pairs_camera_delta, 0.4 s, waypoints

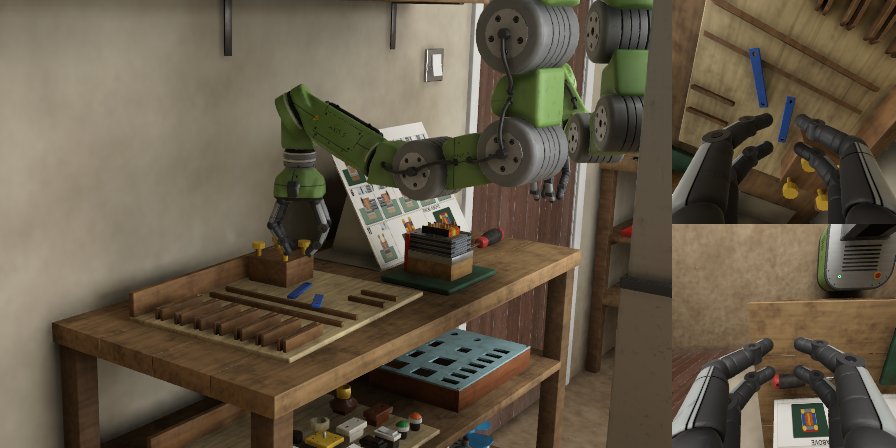R 480 -67 2136, -2 97 22, -59 17 -79, 22, tips 18 -19 147, 18 19 147, -18 19 147, -18 -19 146. L -66 41 1751, 0 98 22, -99 -4 14, 24, tips 19 20 147, 18 -20 147, -18 -20 147, -18 20 147. Base. Camera 536, 2 -97 -22

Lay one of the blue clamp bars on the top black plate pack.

R: position x=+0 y=+0 z=+0 grip=+1 thumb thumb_x=+0 thumb_y=-1 thumb_z=+0 index index_x=+0 index_y=+0 index_z=+0 middle middle_x=+0 middle_y=+0 middle_z=+0 ring ring_x=+0 ring_y=+0 ring_z=+1 | L: position x=-11 y=+68 z=+12 rotation rx=-0.3 ry=+9.3 rz=+3.4 thumb thumb_x=+0 thumb_y=+1 thumb_z=+0 index index_x=+0 index_y=+0 index_z=+0 middle middle_x=+0 middle_y=+0 middle_z=+0 ring ring_x=+0 ring_y=+0 ring_z=+0 | base forward=+0 left=+0 turn_left=+0.0
